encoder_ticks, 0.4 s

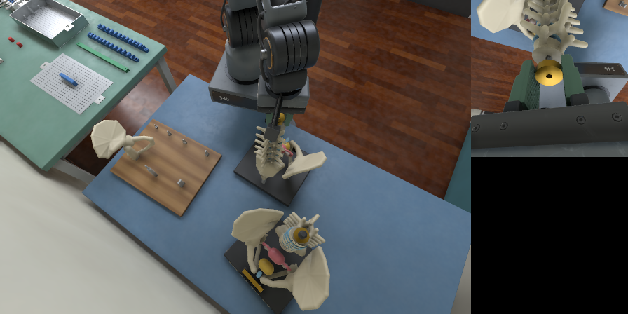R joints -31 -4 121 0 63 -162, 345 167 403, 0 0 -100, 23 -97 1, 29. Torso joints 551. Base. Camera 655 202 868, -36 -19 -91, -31 95 -7
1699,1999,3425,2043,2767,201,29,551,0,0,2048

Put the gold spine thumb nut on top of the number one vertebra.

1696,2013,3443,2042,2736,396,0,551,0,0,2048
